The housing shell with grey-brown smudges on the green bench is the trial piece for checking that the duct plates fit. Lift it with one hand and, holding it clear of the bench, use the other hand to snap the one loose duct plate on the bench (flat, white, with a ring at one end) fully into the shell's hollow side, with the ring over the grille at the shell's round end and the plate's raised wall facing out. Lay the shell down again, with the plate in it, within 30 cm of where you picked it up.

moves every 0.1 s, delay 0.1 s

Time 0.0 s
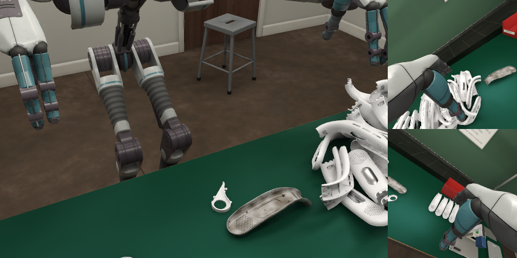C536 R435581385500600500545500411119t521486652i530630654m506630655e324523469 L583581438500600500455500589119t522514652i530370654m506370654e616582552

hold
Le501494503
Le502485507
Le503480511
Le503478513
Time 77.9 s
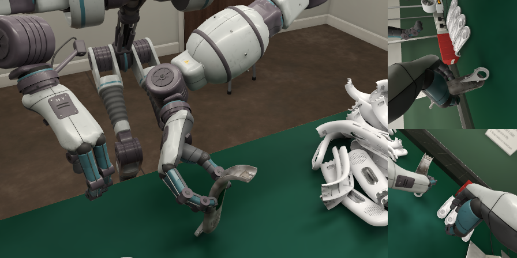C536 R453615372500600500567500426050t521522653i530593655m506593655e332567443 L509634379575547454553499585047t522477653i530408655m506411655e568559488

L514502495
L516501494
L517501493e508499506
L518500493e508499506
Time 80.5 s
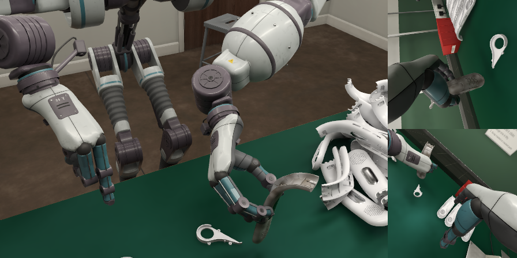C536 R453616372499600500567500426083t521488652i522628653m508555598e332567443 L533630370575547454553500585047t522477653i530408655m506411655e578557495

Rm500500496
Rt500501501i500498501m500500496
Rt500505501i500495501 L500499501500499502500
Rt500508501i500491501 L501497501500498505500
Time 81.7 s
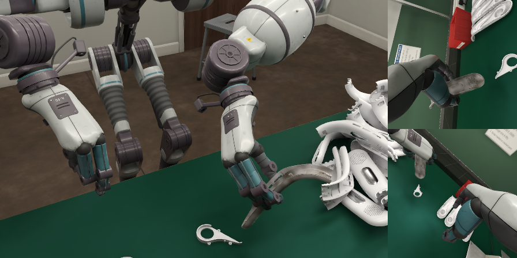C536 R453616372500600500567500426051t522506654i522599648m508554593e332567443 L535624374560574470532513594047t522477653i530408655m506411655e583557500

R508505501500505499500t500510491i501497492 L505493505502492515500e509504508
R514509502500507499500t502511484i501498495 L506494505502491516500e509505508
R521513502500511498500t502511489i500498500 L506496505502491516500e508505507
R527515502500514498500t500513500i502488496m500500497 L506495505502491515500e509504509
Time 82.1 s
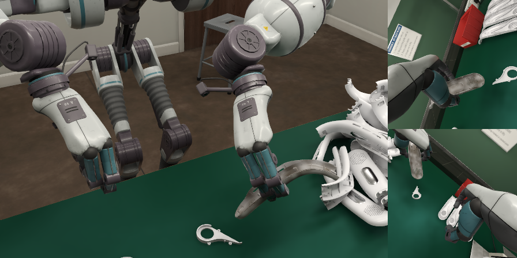C536 R457618373501600500560499420033t523520642i524594638m508554593e334567441 L537622377544587479516515598047t522477653i530408655m506411655e587559504

R529519503501516498500t499499499i500500498m500500499 L506496506502492515500e509507508
R530518503500517497500t500500497i500501500 L506495505502492516500e509505509
R530519503500517497500t501497491i499505499m500500502 L506497505502491516500
R530518503500516498500t501498496i500502500m500500501 L506495505501491515500
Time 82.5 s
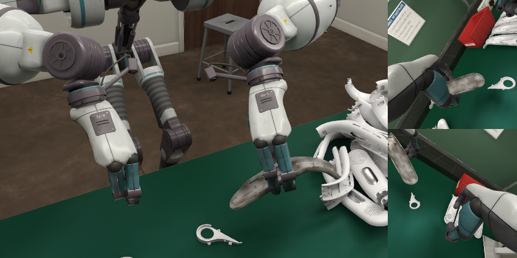C536 R470626374505600500539498408028t523524639i524592638m508554592e344567435 L538620379525596486500514599047t522477653i530408655m506411655e591561507

R530519503500516498500t500498498 L505498506502491515500
R530518503500517498500 L506497506502491516500
R530518503501517497500i500501500e537508483 L506498506502492516500
R531518503500516497500 L506499506501492515500e510509511
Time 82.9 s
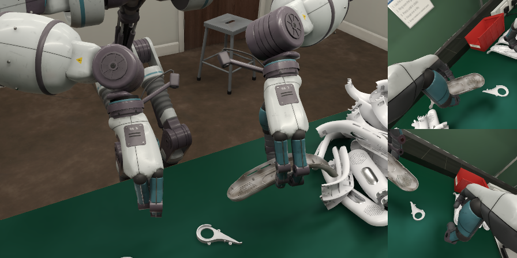C536 R483634375509600500516498401030t523523635i524593637m508554593e358567427 L540619382504599490484510598047t522477653i530408655m506411655e594564511

R530520503500516498500 L506500506502491515500e509506511
R529519503500516498500 L506500506502491516500
R528521504500514498500 L507501506502492516500
R526524505500513498500 L506503506502492515500
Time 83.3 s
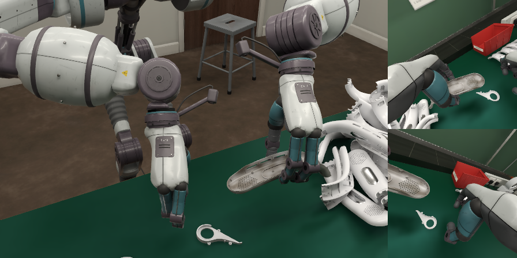C536 R496642377513599498492499400031t523523635i524594637m508554593e375570421 L541619385482598492470502595047t522477653i530408655m506411655e598568516

R524524505500511499500 L505502506502492514500
R520522504500509499500 L505502505501493513500
R515516503500506499500 L504502504501495510500
R509510503500504499500e512510498 L503500503501496507500
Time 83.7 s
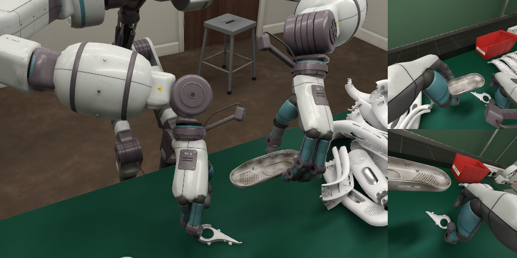C536 R505652379515599497477500403031t523523635i524594637m508554593e389575418 L543620387464593491460493591047t522477653i530408655m506411655e602573521

R504504501
hold
hold
hold
R500500500
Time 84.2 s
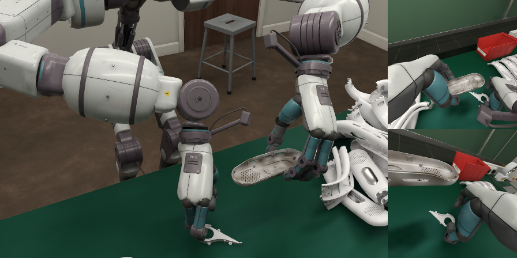C536 R507653379515599496474500403031t523523635i524594637m508554593e393577418 L543620388460591491458491590047t522477653i530408655m506411655e603575522

hold
hold
L499500500
hold
hold
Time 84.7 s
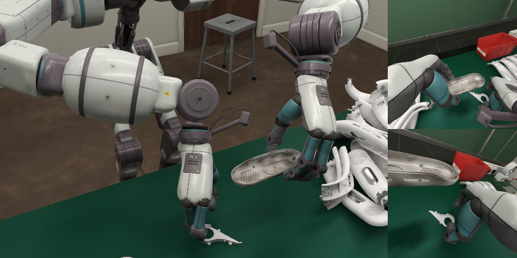C536 R507654379515599496474500403031t523523635i524594637m508554593e393577418 L543620388460591491458491590047t522477653i530408655m506411655e603575522

hold
R500504501
R500509501
R500515501500500501500
R500517501
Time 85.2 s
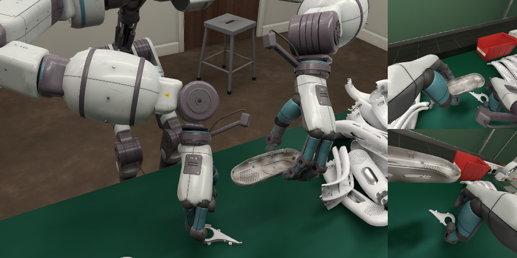C536 R507655379515599496474500403031t523523635i524594637m508554593e393578418 L542620388460591491458491590047t522477653i530408655m506411655e603575522

R501517501
R500515501 L500500500
R500512500
R500508500
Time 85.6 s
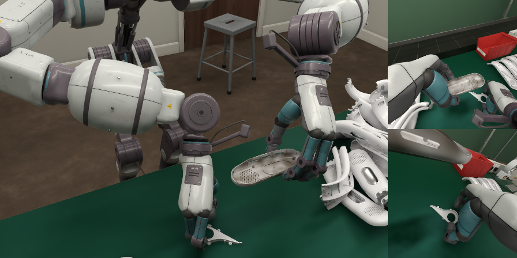C536 R507662380514599496474500403031t523523635i524594637m508554593e394581417 L543620388460591491458491590047t522477653i530408655m506411655e603575522

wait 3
R499501500
R500502500
R500503500
hold
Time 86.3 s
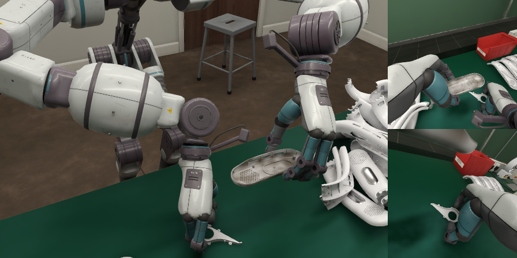C536 R507664380514599496474500403031t523523635i524594637m508554593e395582417 L542620388460591491458491590047t522477653i530408655m506411655e603575522

R500503499t501503498i501496498
Rt500501500i500499500
R500503500t500503499i500497499m500500498
Rt500503499i500497499m500499496
R499503500
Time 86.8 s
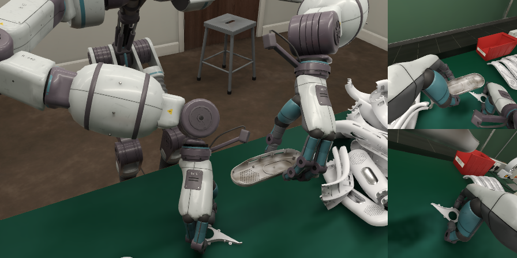C536 R507665380514599496474500403028t524525634i525591636m508554592e395582417 L542620388460591491458491590047t522477653i530408655m506411655e603575522

Rt501504499i501496499m500500496
R500502499m500500496
R500503500t500503500m500500496
Rt500503500m500500496
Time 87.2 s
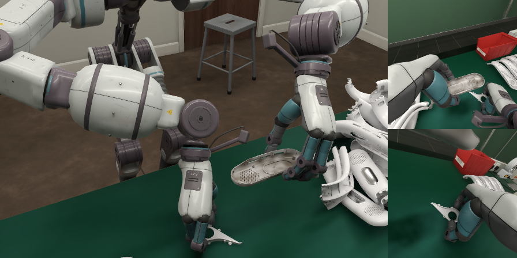C536 R507665380514599496474500403024t524527633i525588634m508554588e395582417 L542620388460591491458491590047t522477653i530408655m506411655e603575522

Ri500497500m500500496
Rm500501497
hold
Rt500502500i500498500
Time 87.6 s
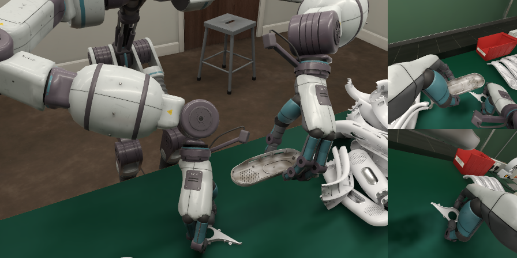C536 R507665380514599496474500403023t524528633i525588635m508554582e395582417 L542620388460591491458491590047t522477653i530408655m506411655e603575522

Rt500501500m500500501
Rt500502500i500497500
R500504500t500503500
Rm500501499
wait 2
R500499500t500502500
R499496499i500498500
R495488498500498500500m500499501
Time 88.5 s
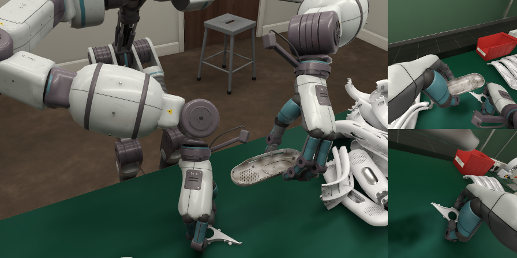C536 R507665380514599496474500403024t524528633i525588635m508556581e395582417 L542620388460591491458491590047t522477653i530408655m506411655e603575522

R490479497500495500500m500499502
R483469495500491499500t500501499
R478463492500488499500m500500502e462483507
R477459491501485499500e460484509
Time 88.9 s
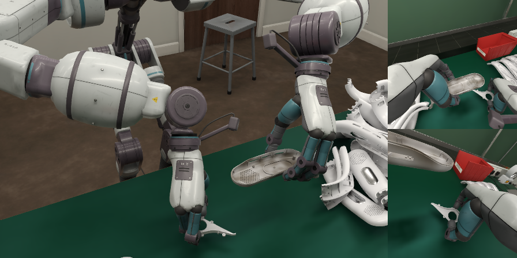C536 R503657378515599497481500402023t524528633i525588635m508555583e388577418 L543620388460591491458491590047t522477653i530408655m506411655e603575522

R480457491501484500500t500501500m500500502e463482510
R485456492501483500500e466480511
R490455493500483499500e473484510
R494456493500483499500 L500500500
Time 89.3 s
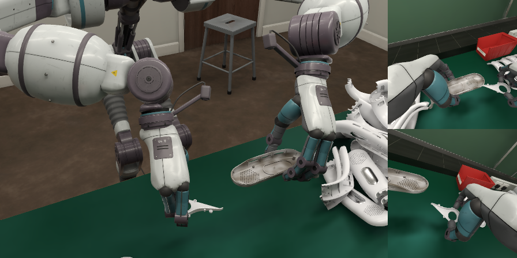C536 R495639375515599501505500400023t524528633i525588635m508555585e372569422 L543620388460591491458491590047t522477653i530408655m506411655e603575522

R498460494501483499500
R508464495501483499500
R518473498500483499500
R530481501500484499500e517497494
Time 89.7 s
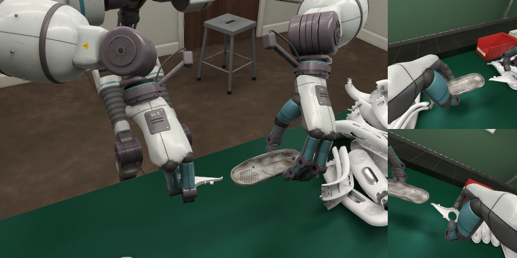C536 R496620372515599506533500406023t524528633i525588635m508555585e366563425 L542620388460591491458491590047t522477653i530408655m506411655e603575522

R538488503500485499500e525500491
R540493505500486499500e529500491
R538496506500488500500e529500492
R534498507500492499500
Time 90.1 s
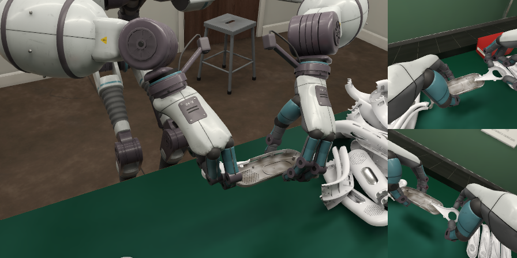C536 R511615374514599509553500415023t524528633i525588635m508555585e375562422 L542620387460591491458491590047t522477653i530408655m506411655e603575522

R530501508500495499500
R524505509
R519506509
R514505507
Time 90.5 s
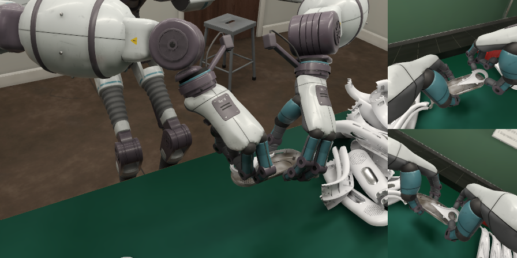C536 R523616378514599510558500419023t524528633i525588635m508555585e386561420 L543620388460591491458491590047t522477653i530408655m506411655e603575522

R509503505
hold
R501501501
hold
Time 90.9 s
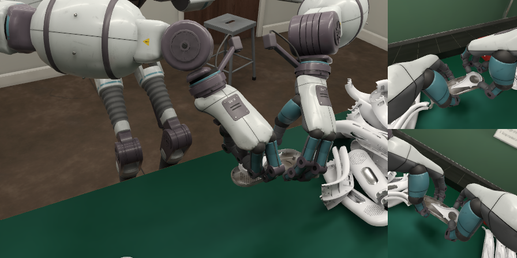C536 R526617380514599510558500419023t524528633i525588635m508555585e389561419 L543620388460591491458491590047t522477653i530408655m506411655e603575522

hold
R501501500500498501500e502505499
R501502500500497501500e502504499
R501503500499497502500e505501499
R501503500499497503500
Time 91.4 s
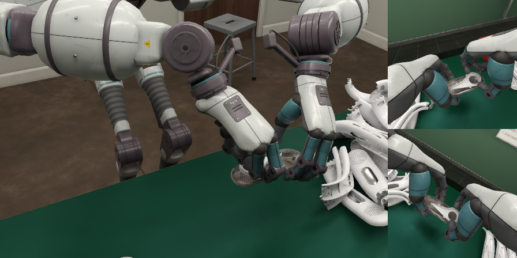C536 R527618380513599510560500420023t524528633i525588635m508555585e390562419 L542620388460591491458491590047t522477653i530408655m506411655e603575522

R502502500499498503500
hold
R500501500499500501500
hold
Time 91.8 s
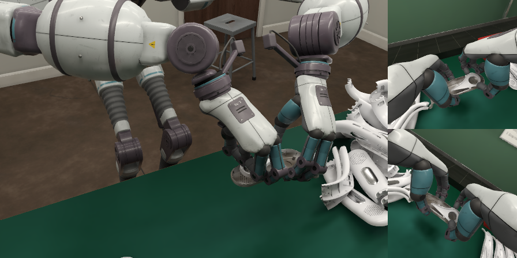C536 R527619380509599509562501422023t524528633i525588635m508555585e392562419 L543620388460591491458491590047t522477653i530408655m506411655e603575522

R500500500
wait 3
R500500500501501501500
hold
R500500499500501501500
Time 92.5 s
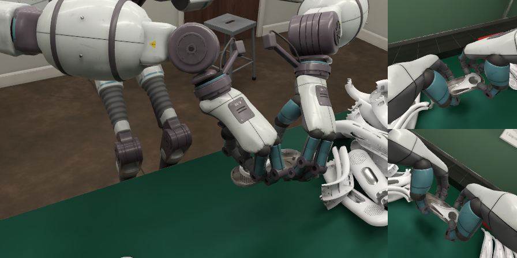C536 R527619380508599509562502421023t524528633i525588635m508555585e392561419 L542620388460591491458491590047t522477653i530408655m506411655e603575522

R499501499
R499501500500500501500
Ri500499500
Rt500501500
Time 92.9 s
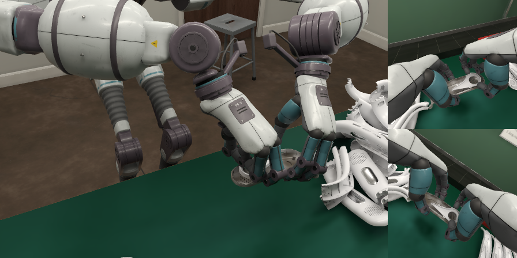C536 R527619379507599509561503421023t524528633i525588635m508555585e393561419 L543620388460591491458491590047t522477653i530408655m506411655e603575522

Rt500499500i500501500
hold
Rt500499500i500501500
Rt500499500i500501500
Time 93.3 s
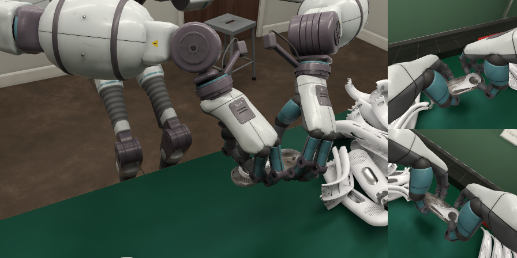C536 R527619379507599509561503421025t524527633i525590635m508555585e393561419 L543620388460591491458491590047t522477653i530408655m506411655e603575522

Rt500499500
Rm500500502
Rm500500504
Rm500500505
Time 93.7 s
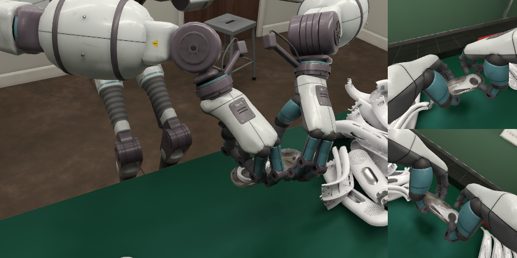C536 R527619379507599509561503421026t524526633i525590635m508554586e393561419 L543620388460591491458491590047t522477653i530408655m506411655e603575522

Rm500500505
hold
hold
R500498500m500500501
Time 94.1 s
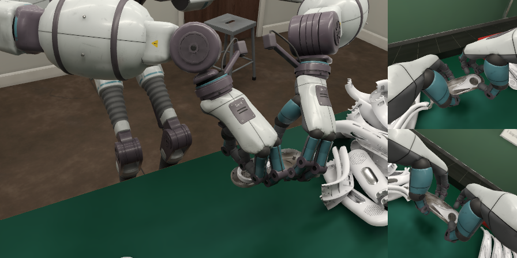C536 R527619379507599509561503421026t524526633i525590635m508554592e393561419 L543620388460591491458491590047t522477653i530408655m506411655e603575522

R500495499
R500491499
R498488499501501500500
R494486496504503499500
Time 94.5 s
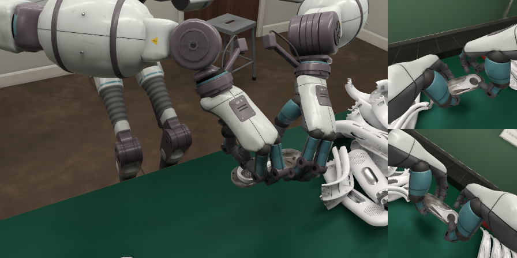C536 R527618379507599509561503421026t524526633i525590635m508554593e393560419 L543620388460591491458491590047t522477653i530408655m506411655e603575522

R489486493507506498500
R483489490511508498500
R479491488514509498500e489506500
R477493487515510498500
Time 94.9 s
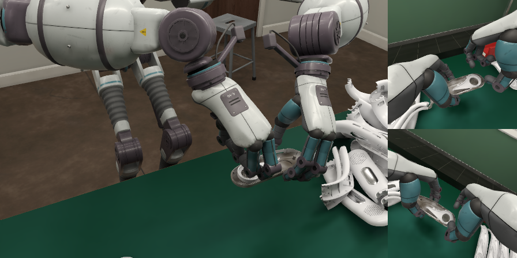C536 R523612378509598516556508418026t524526633i525590635m508554593e390558420 L543620388460591491458491590047t522477653i530408655m506411655e603575522

R477493487514511498500
R478492487514511497500
R479493488513510497500
R484495491510507498500
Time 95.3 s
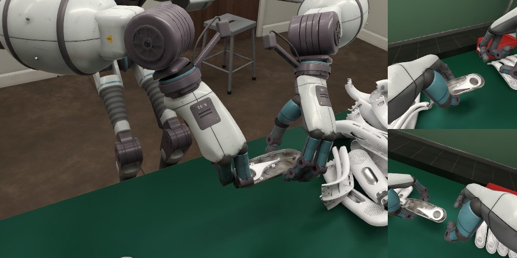C536 R513608372518591537542527413026t524526633i525590635m508554593e385560420 L543620387460591491458491590047t522477653i530408655m506411655e603575522

R489497494507505499500
R495499497
hold
R500500501
